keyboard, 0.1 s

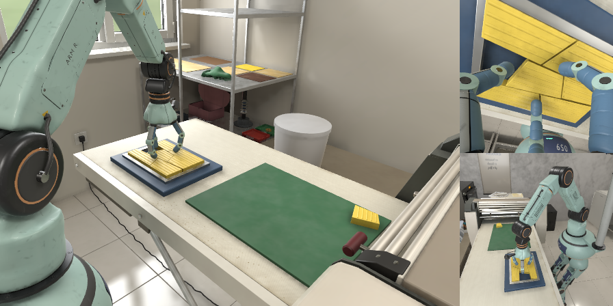R -193 443 925, -1 100 -2, 63 -1 -77, 67, tips 0 -41 147, 36 20 147, -36 21 147. Base. Camera 495, 2 44 90, 100 -4 0

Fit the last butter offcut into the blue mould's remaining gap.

> d3 r5 s1
